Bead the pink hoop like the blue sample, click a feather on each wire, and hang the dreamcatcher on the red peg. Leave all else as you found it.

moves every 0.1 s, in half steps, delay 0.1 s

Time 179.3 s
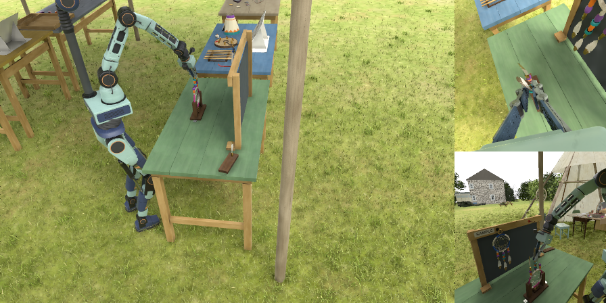C538 R431762798516586548595500470011e359645740

hold
hold
R500510502
R500502500
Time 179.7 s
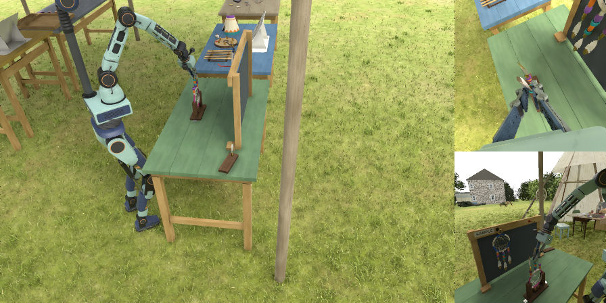C538 R431762798516586548595500470011e359645740

R500498500
hold
hold
R500502498
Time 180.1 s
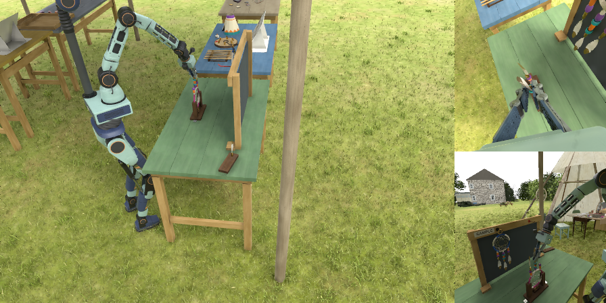C538 R431762799515587548595500470011e358645740

R500504500
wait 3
R500502498500500500516
hold
R500500500
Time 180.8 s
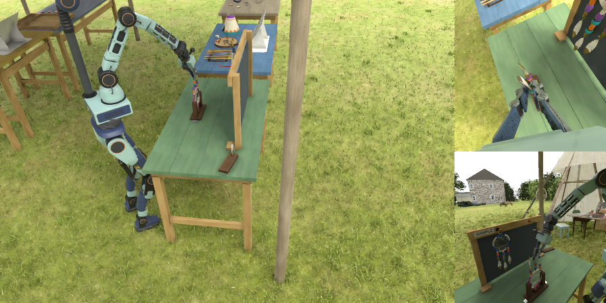C538 R431763798515587548595500470022e358645740

hold
hold
hold
R493478471500500500517
R486460440500502500519
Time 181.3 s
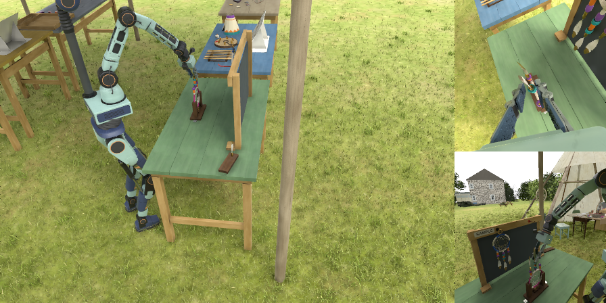C538 R431762798515587548595500470027e357644739

R492466417498504500500
R505488410498506502500
R524512406498510502500
R534530403498512502500
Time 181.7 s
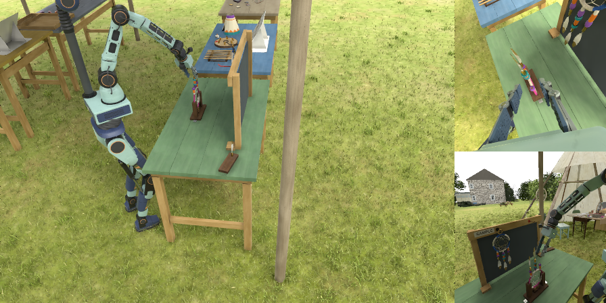C538 R431757780517587546594500466046e353641732

R540540402498512502500
R542540400498512502500
R542540400498514502500
R542540400498514502500
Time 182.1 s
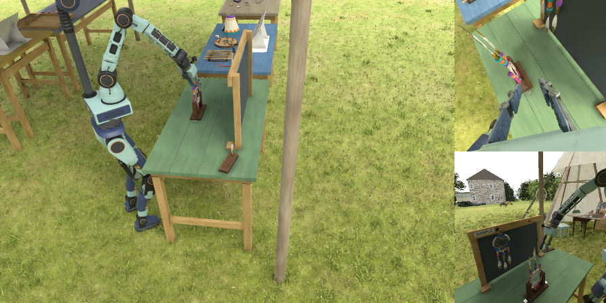C538 R440765759520588544591501458046e362645728

R540540400498514500500
R540540400498514500500
R542540402498514500500
R542540402498514502500
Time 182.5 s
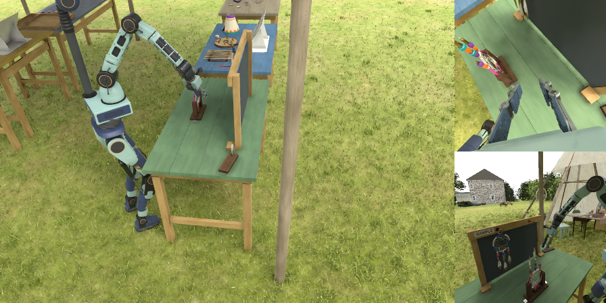C538 R449773737524588541586501448046e372652721

R540538402498514502500
R540538402498514500500
R542538402498514500500
R540538400498514500500
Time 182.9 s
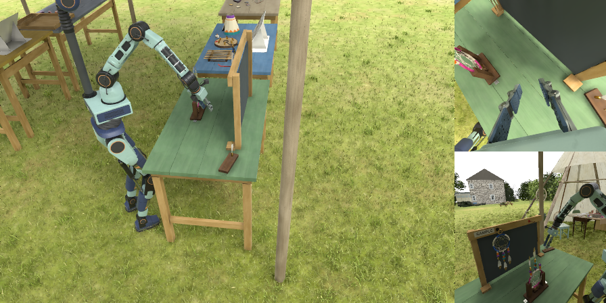C538 R458782716526589537580501440046e381661713

R540538402496514500500
R542540400496514500500
R542538404498514500500
R540540400498514500500
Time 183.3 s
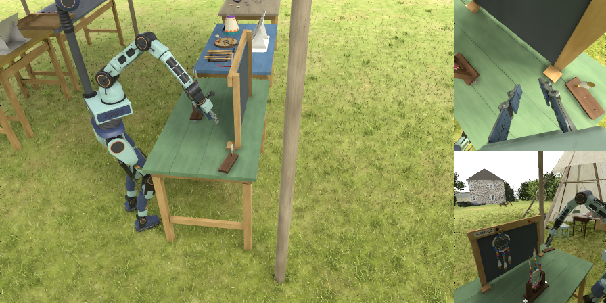C538 R468790695529590533574501433046e390674705

R540538404498514500500
R542540402498514500500
R542540402498514498500
R544542408498514498500
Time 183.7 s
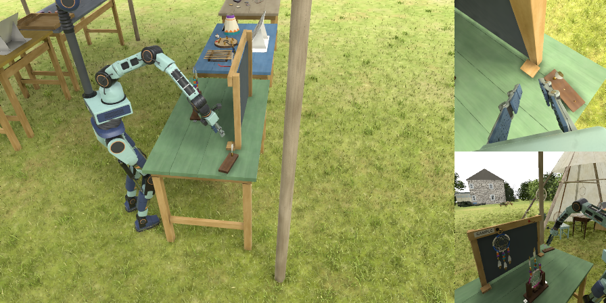C538 R477798674531591529567501426046e396690694

R550546441498512498500
R557552476498508498500
R556550508
R548544525498502498500
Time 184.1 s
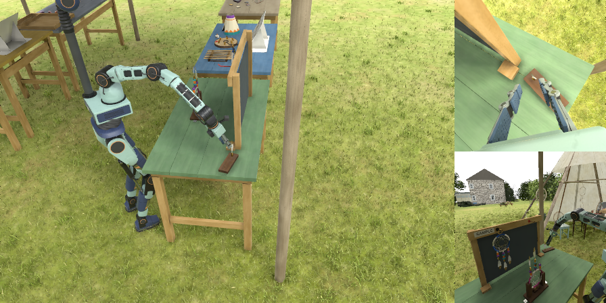C538 R488809663532591527562501422046e399711689

R532528523
R515512512
hold
hold
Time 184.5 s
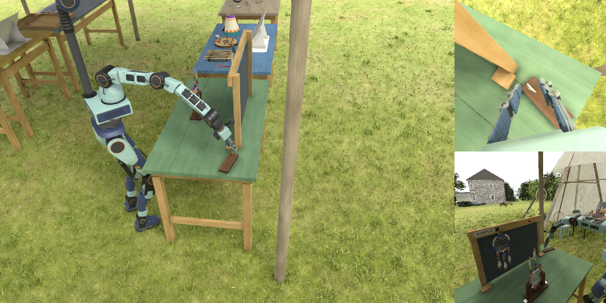C538 R493814667533591526562500421046e400716690

hold
hold
hold
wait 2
R500520500500500500482
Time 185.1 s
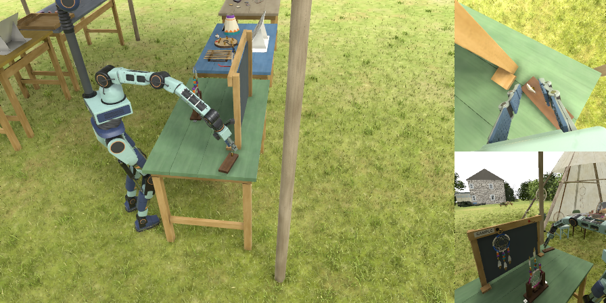C538 R493814667533591526561500421046e400716690

R498538498
R498544498
R500538498
R500528498
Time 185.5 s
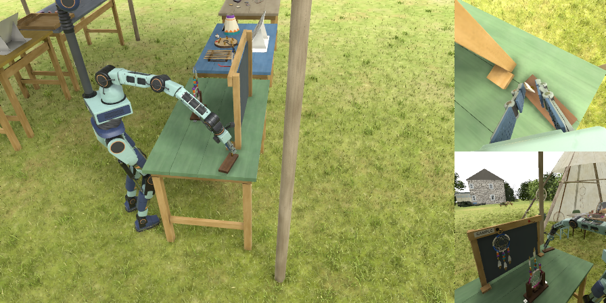C538 R493821666533591526562500421028e400723689

R500518498
hold
hold
hold
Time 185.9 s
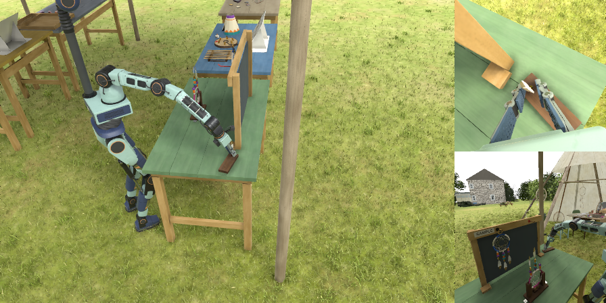C538 R492825666533591526562500421028e400726689

R502500500500500500472
hold
hold
hold
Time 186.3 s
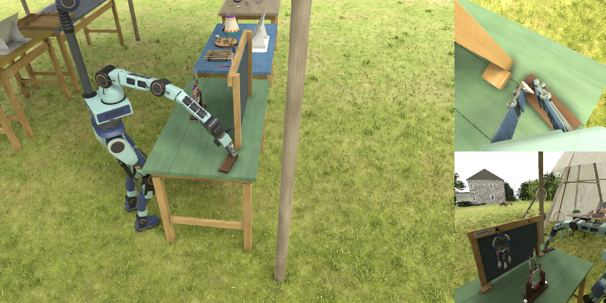C538 R493825666533591526562500421011e400726689

hold
hold
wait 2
R500486500
R498470502
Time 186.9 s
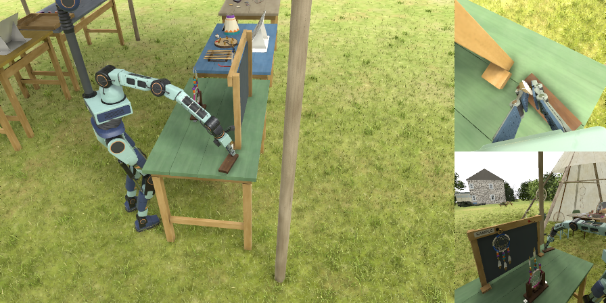C538 R493825666533591526562500421011e400725689

R495460512
R487460525500496500500
R475460552500492502500
R462464575500488502500
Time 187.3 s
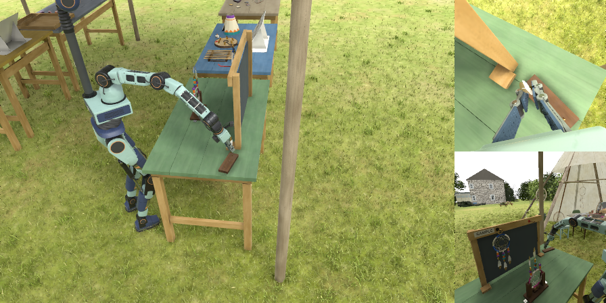C538 R490817670534590526563500422011e401710693

R455466588500486502500
R452466592500486502500
R452466592500486502500
R452466594502486502500
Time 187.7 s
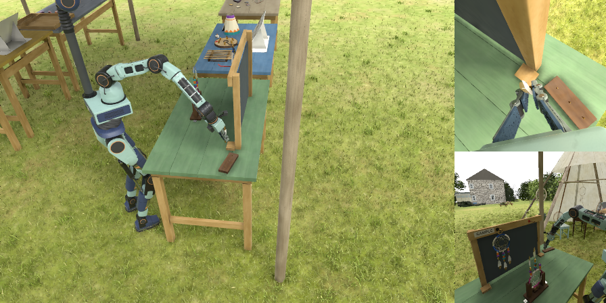C538 R480809688531591529570499428011e398689702

R450466591502486502500
R450468591500484502500
R450468593500484502500
R452468594502486504500
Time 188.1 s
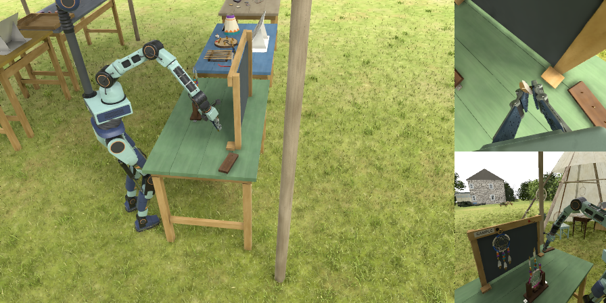C538 R470802707528591532576499436011e392675711

R452466594502486502500
R450466591500486502500
R450466593500484502500
R452468594500484502500
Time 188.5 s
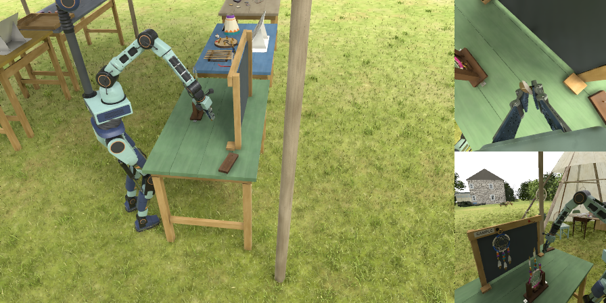C538 R459795727524591534582499443011e385664719

R453468590500486502500
R450466591502486502500
R450466593502486500500
R452466592500486500500
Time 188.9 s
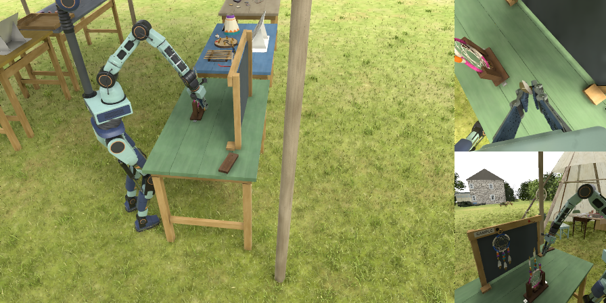C538 R448787747520591537588500452011e376656727

R455460586500486502500
R460450580502486502500
R460438576502486502500
R463434571500486500500
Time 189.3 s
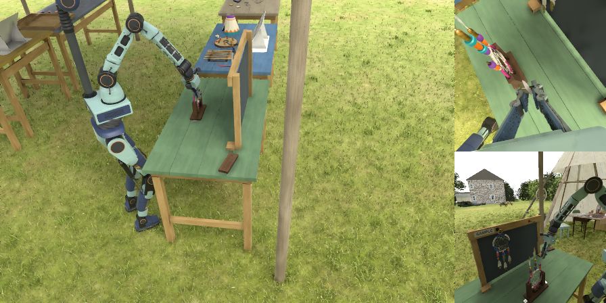C538 R438778765516591539592500462011e366648734

R468438561500488500500
R475452548502490502500
R487470529
R497488512
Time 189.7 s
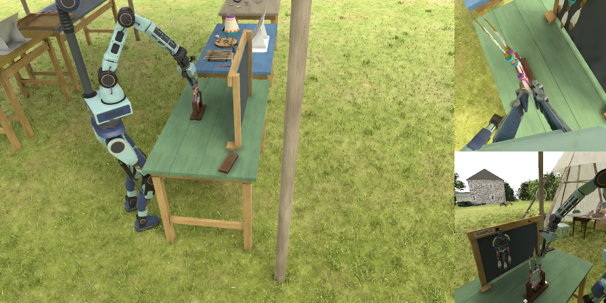C538 R431766776513591540595500469011e357644737

hold
R500500500
hold
hold
hold
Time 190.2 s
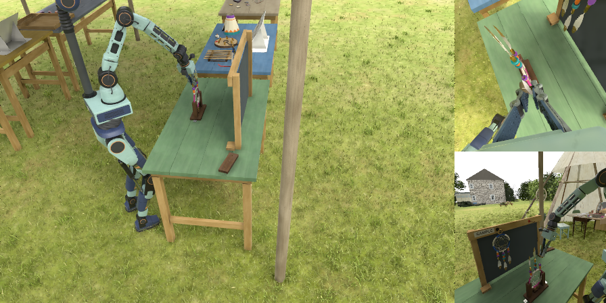C538 R431765777513591540595500469011e357644737

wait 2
R500504524
R497508546
R495512552
R496514542500500498500
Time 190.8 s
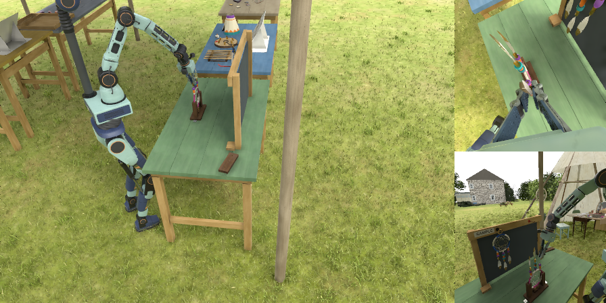C538 R430766784513591540595500469011e358645740

R498516524
R499518508
R500520502500500500500
R500520500
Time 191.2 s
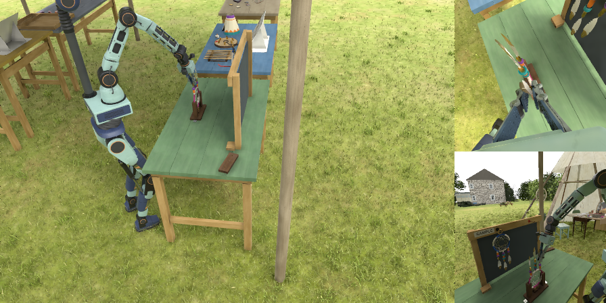C538 R430770788513591540595500469011e360646741

R500516500
R500512500
hold
hold
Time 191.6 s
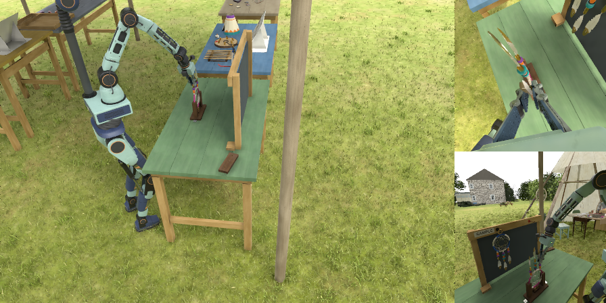C538 R430772787513591540595500469011e361647741

hold
R500510502
R500514502
R500518504
R498522504
hold
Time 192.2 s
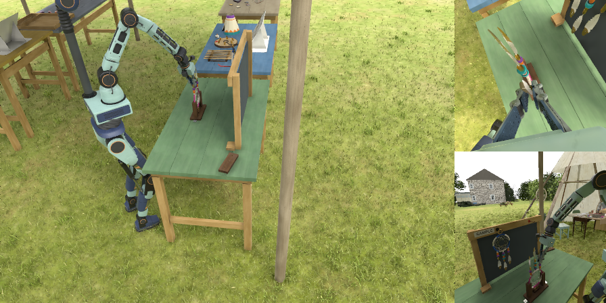C538 R430772787514590540595499469011e361647741

hold
R497520506
hold
R497518506
R498510504
R498502504
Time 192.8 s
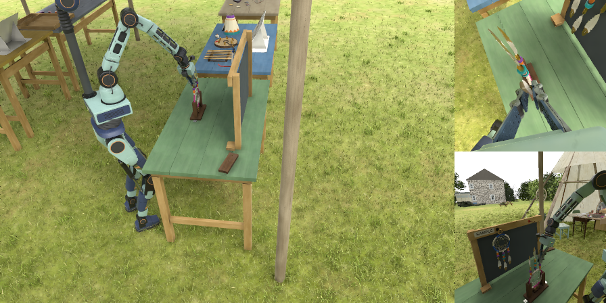C538 R430772787514591540595499469011e361647741

R500500502
R502498502
hold
hold
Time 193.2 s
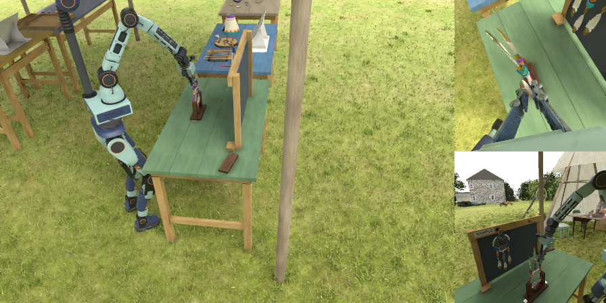C538 R430772788513591540595500469011e361647742

hold
R500502500
R500506500
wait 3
R500504502
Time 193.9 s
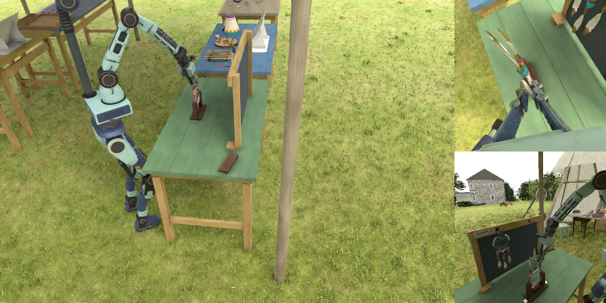C538 R430772787513591540595500469011e361647741

R500502502500500500516
hold
hold
hold
hold
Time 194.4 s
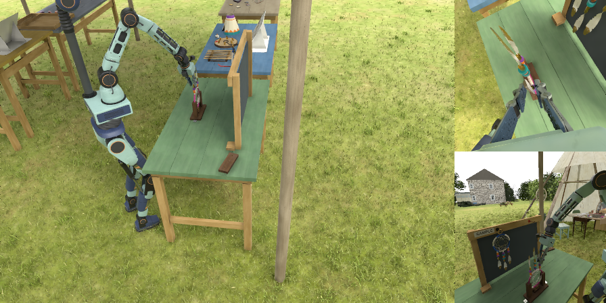C538 R430773788513591540595500469027e361647742

hold
R493478473500500500513
R485460448
R484464442506498497500
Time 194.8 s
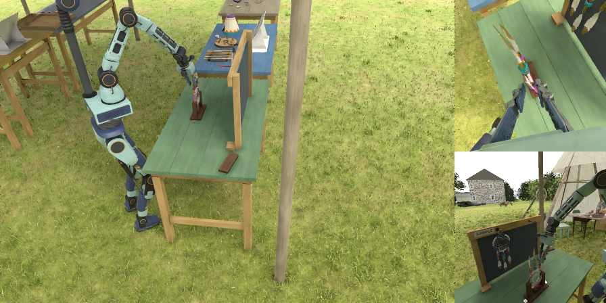C538 R428768782513591540595500469036e357644738

R487486452514496497500
R491512469524496496500
R498532482531494495500
R501542490533494493500
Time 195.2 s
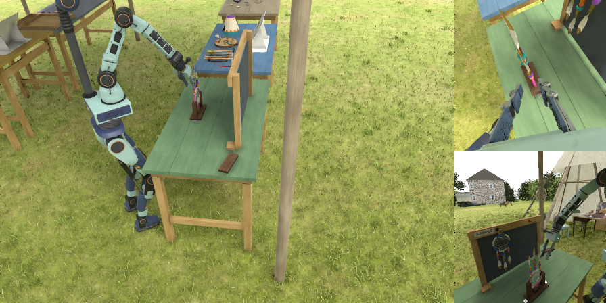C538 R426769775515582555596501472040e360645729

R503542492535494492500
R503540492535494492500
R503542492535494492500
R503542492535494492500
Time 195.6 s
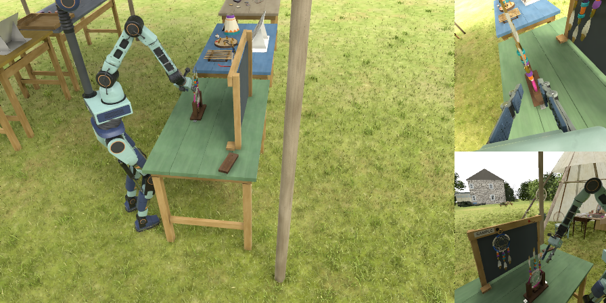C538 R427778774516564575597502477040e376655717

R503542490535494492500
R503540490535494492500
R503540492535494490500
R501540492535496490500
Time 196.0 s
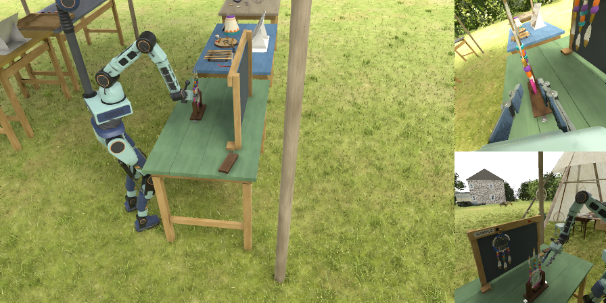C538 R428787772515541590598502482040e390675704

R501540492533496491500
R501536492529496493500
R501526494523496494500
R502516496512498497500
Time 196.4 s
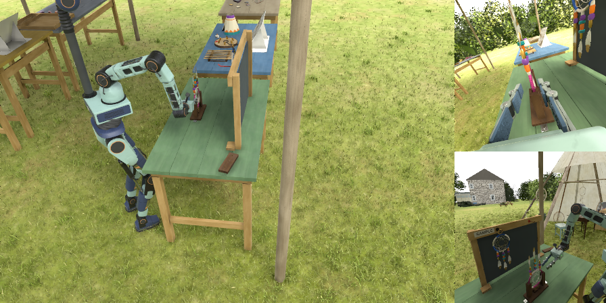C538 R428794770514520597599500486040e397696694

hold
R500502500500500500500
hold
hold
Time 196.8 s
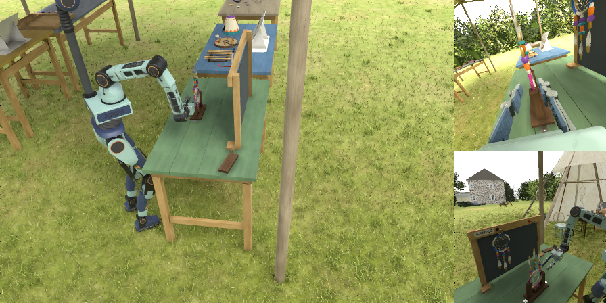C538 R428795770514518598599500486040e398698694

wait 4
R506504521500500500490
R512510543
R513512554
R509510547
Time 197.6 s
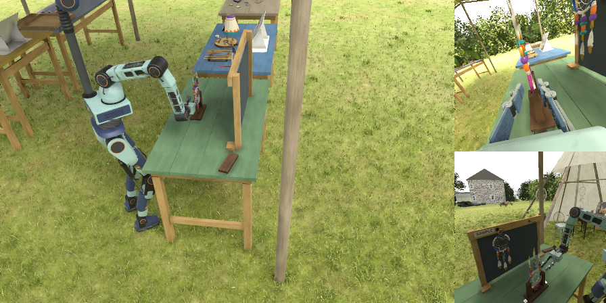C538 R429797776513517598599500487030e400700697

R506506535
R504504519
R503502506
hold
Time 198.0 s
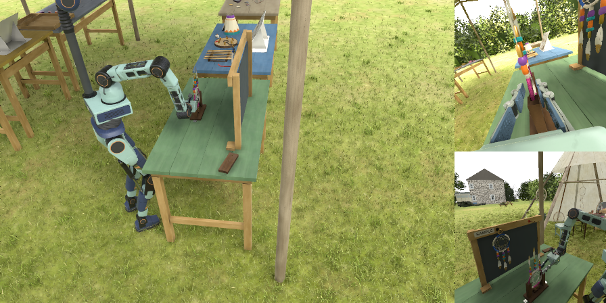C538 R430798782513517598599500486030e401701699

R500500500
R500500500500500502470
hold
hold
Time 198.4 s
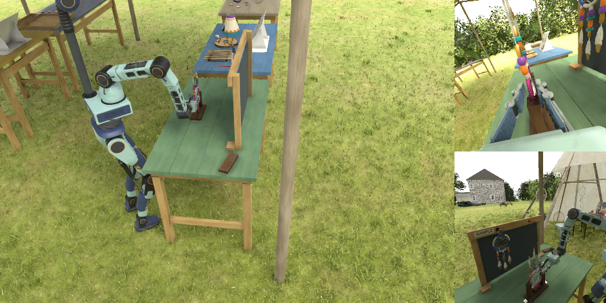C538 R430798782513517598599500486018e401701699

hold
hold
hold
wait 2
R500486498
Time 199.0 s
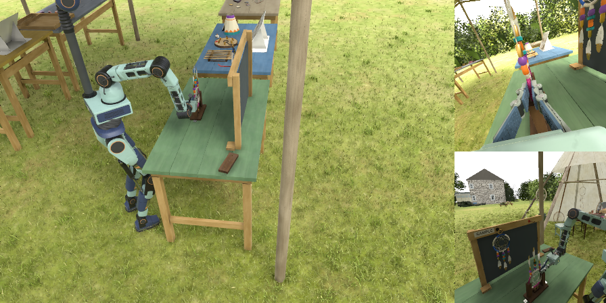C538 R430798782513517598599500486009e401701699

R500472498
R500456500
R500446500
R500434498500500498500
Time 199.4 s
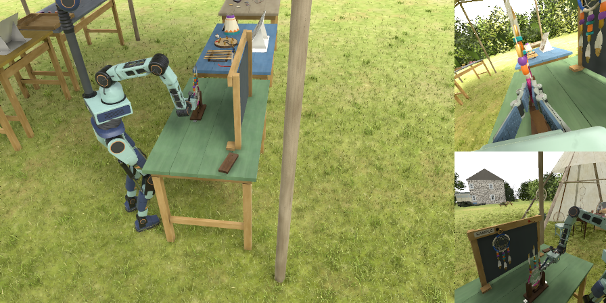C538 R430791782514518597599500486009e398693700

R500426496500500496500
R499432490499500490500
R498444484498500482500
R496456476497500472500
